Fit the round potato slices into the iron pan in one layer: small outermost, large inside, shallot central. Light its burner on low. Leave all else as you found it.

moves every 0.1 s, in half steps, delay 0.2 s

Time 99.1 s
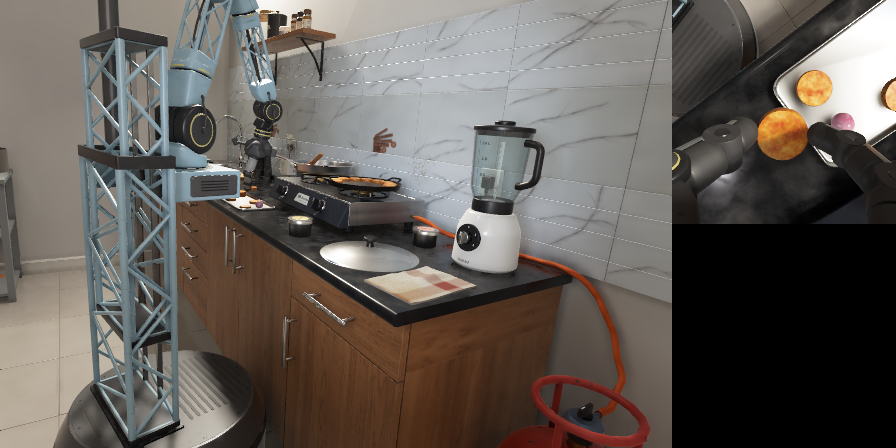C513 R426556634480598506507496600040t500466676i530604672m500529678r470603672e410391583

R605440442503436501500
R612448447503434501500
R620456455501432502500
R623462460501432502500
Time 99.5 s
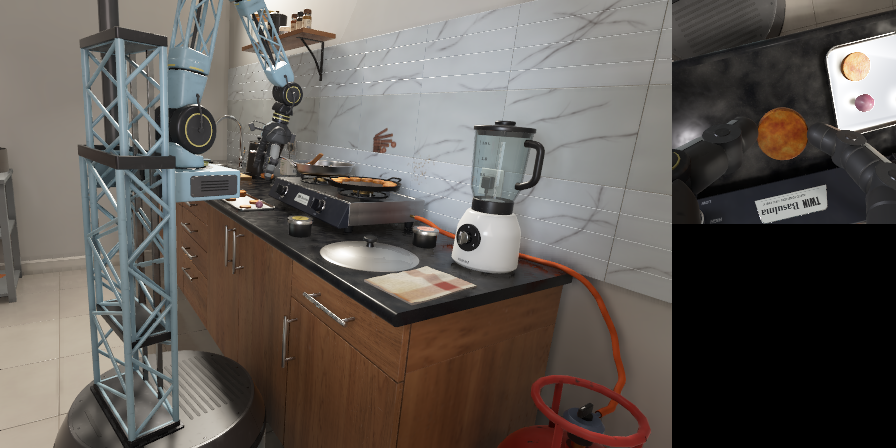C513 R444543620478597501467492594040t500466676i530604672m500529678r470603672e408387568

R628468466502434504500
R630472472502436504500e549516539
R634478479502438504500
R631486487502442504500
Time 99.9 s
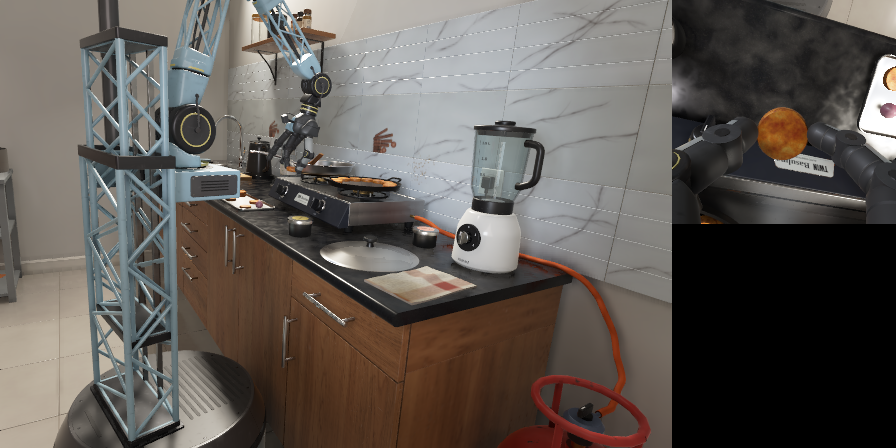C513 R468535613477597493429488570040t500467676i530604672m500529678r470603672e414388569

R629496492501452502500
R621504498501460502500
R602514505500470500500
R579524507500480500500
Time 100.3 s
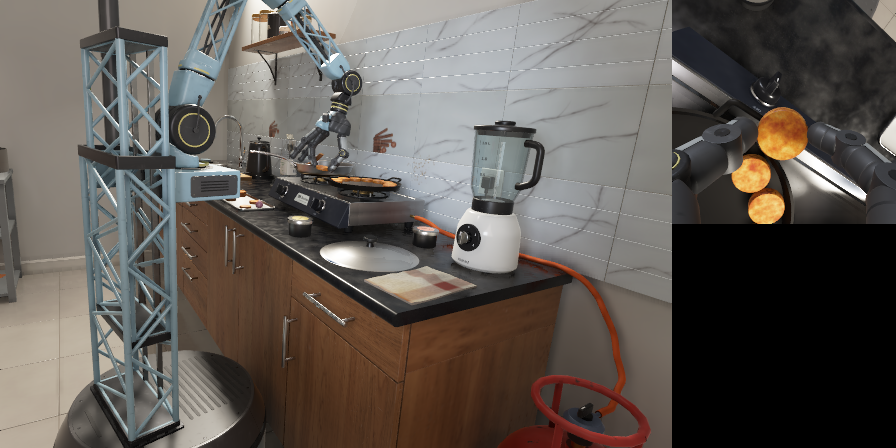C513 R494533610478597487409485539040t500467676i530604672m500529678r470603672e427393578

R549530506
R526528503
R508518503
hold
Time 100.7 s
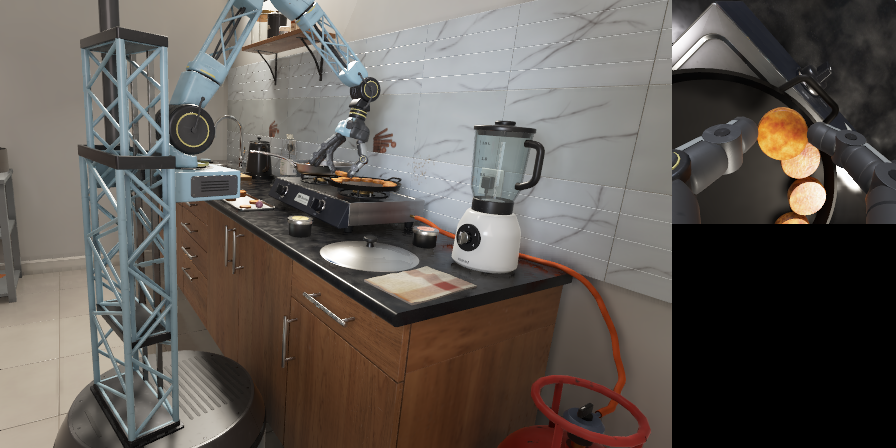C513 R508537611479596484405484528040t500467676i530604672m500529678r470603672e439399585

hold
hold
hold
R504516498501500502500t500502499m500497499
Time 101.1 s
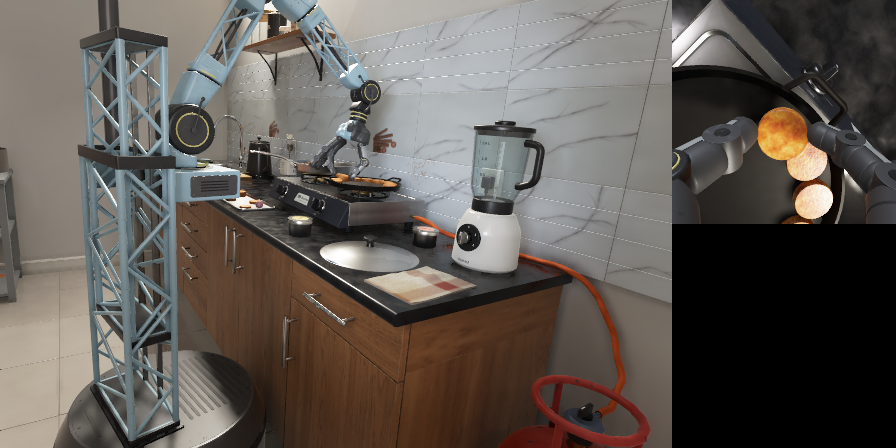C513 R508539611480597484405484528040t500467676i530604672m500529678r470603672e440400586

R505528496502500504500t500501500m500499500
R505524496t500499500m500501500
Rt500499500
Rt500499500m500501500
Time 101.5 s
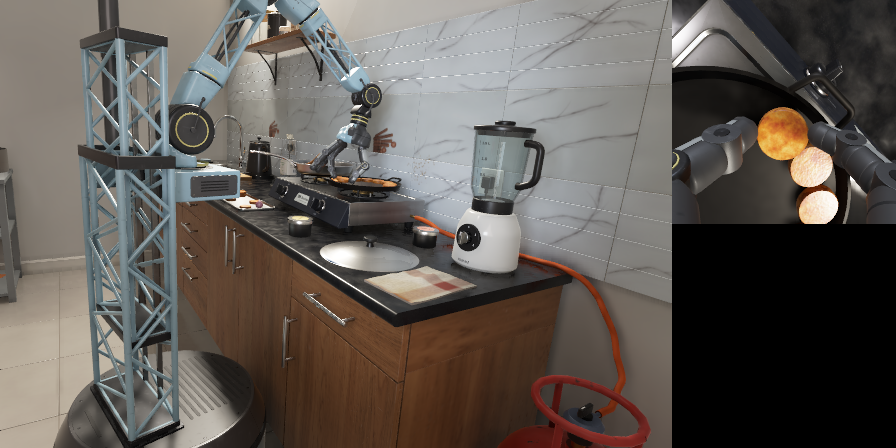C513 R509542611478596485405483528041t500466676i530604672m500530678r470603672e442401586

R500500500t500498500m500501500
Rt500494500i500501499m500505500r500501499
Rt500494500i500511493m500507500r500511493
Ri500516489r500516490
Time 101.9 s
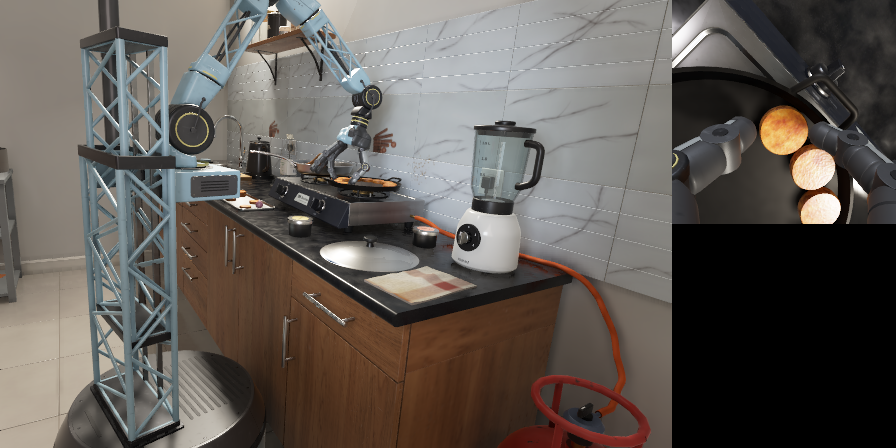C513 R509542610478596485405483528044t500465676i530604672m500531678r470603672e443402587

Rt500501500i500515489m500501500r500515490
R488484497t500498500i500511491m500502500r500511491
R468464493i500507494m500502500r500506495
R431450486r500505496
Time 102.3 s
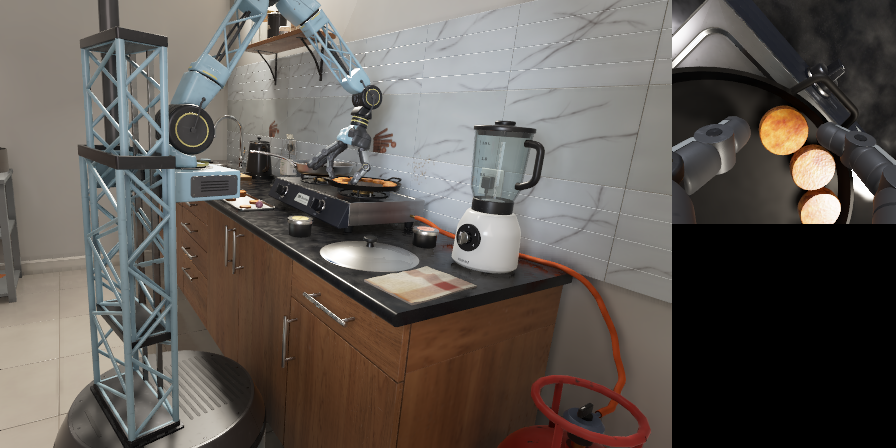C513 R509542610478596485406483528053t500460676i530618662m500537678r470619662e443402587

R399452483503500496500
R374466491504500494500r500504497
R362482503506500493500i500501499
R360502522506500493500
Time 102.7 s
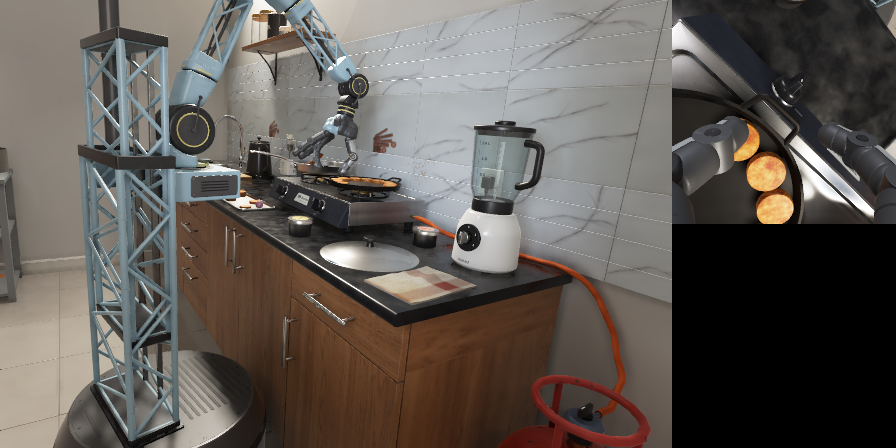C513 R494534608480597486405484528057t500459676i530624658m500539678r470623659e432395579

R364516535506502493500
R366528545506502493500
R371538550507500492500
R374544552507500492500
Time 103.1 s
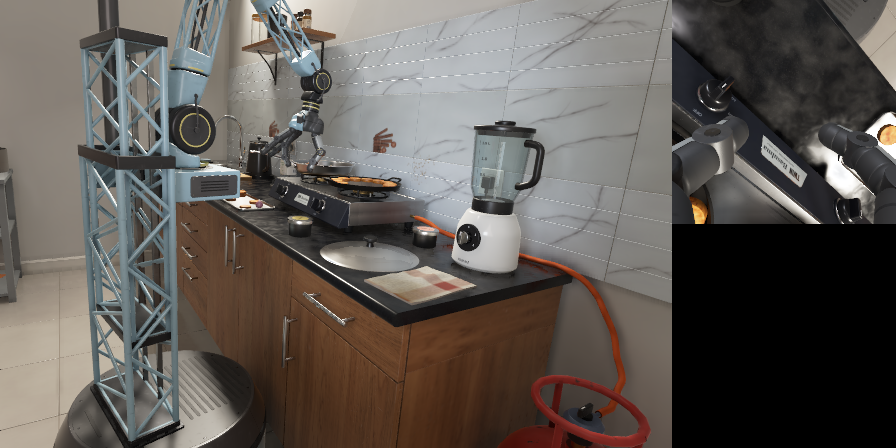C513 R467535612486599490405489528057t500459676i530624657m500539678r470624658e413388568

R375550554509500491500
R376556556509500491500
R379560557509500491500
R388564562508500494500
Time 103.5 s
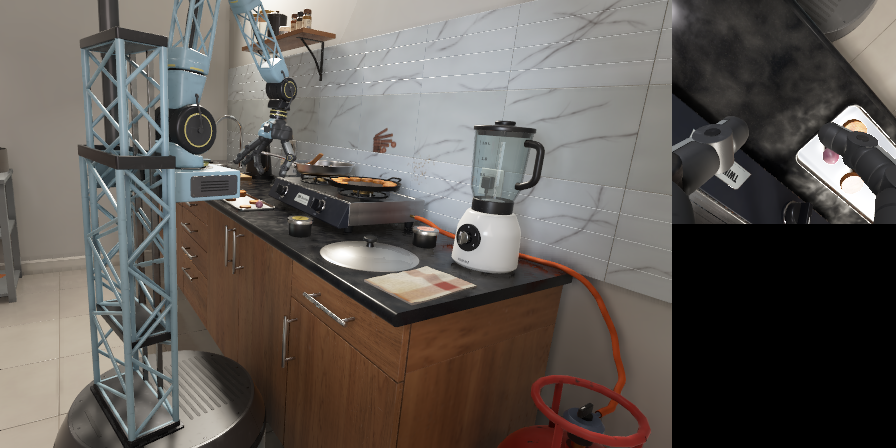C513 R442544623493600494404495528057t500459676i530624657m500539678r470624658e405387565

R398572566506500495500
R422576563505500497500e505524604
R448576558505500497500e506530608
R475564545e508530593
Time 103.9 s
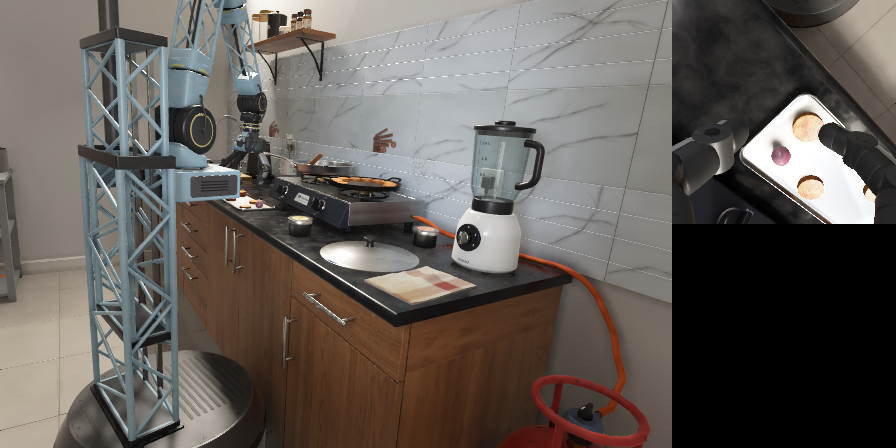C513 R421557634499600498404500528057t500459676i530624657m500539678r470624658e405389576

R492548535
R501528522
R502512510
hold
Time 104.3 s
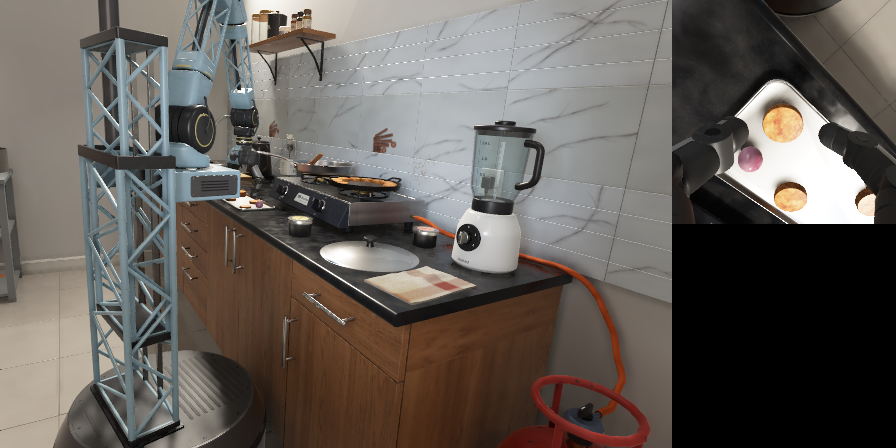C513 R416568642500600499404501528057t500459676i530624657m500539678r470624658e406394595

hold
hold
R503510507t500501500m500499500
R506522513
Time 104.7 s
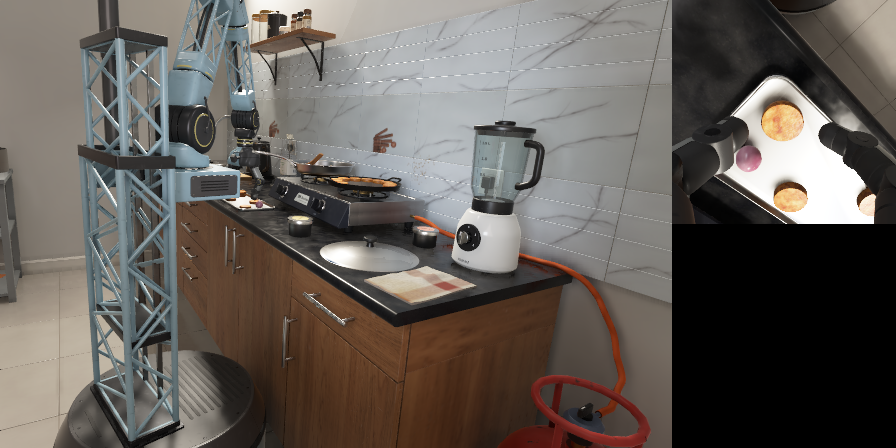C513 R416569643500600500404500528057t500459676i530624657m500539678r470624658e407395597

R507536514
R503542512
R501538506
R502526504
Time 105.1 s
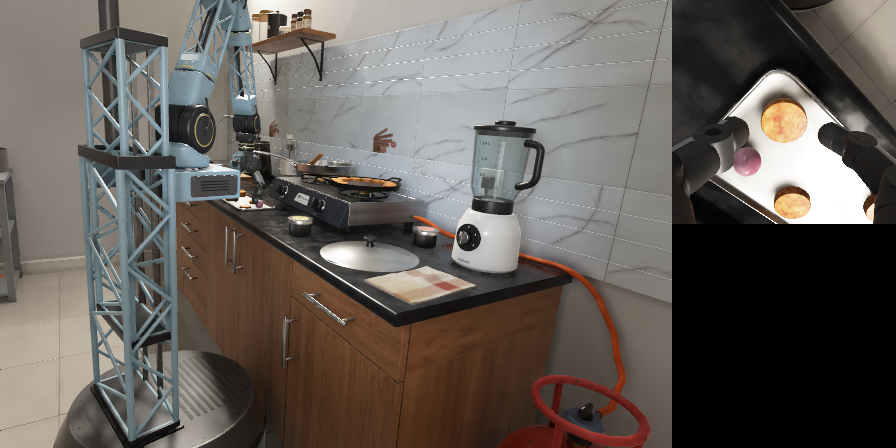C513 R417574646500600500404500528056t500459676i530624657m500539678r470624658e408398602

R502512499
hold
hold
hold
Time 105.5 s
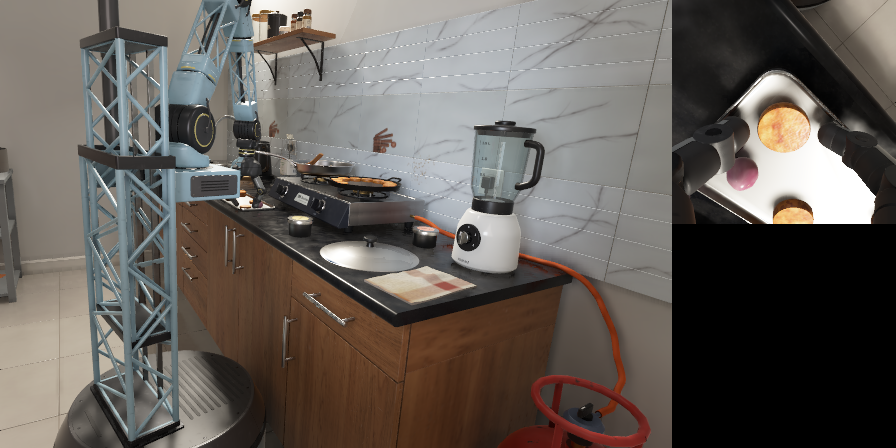C513 R418579646500600500404500528055t500460676i530624657m500538678r470624658e410401608

Rt500503500m500497500
Rt500507500m500493500
Rt500510500m500490500
Rt500502500i500499501m500496500
Rt500505499i500496504m500492498r500497502
Rt500505499i500493506m500493498r500493506
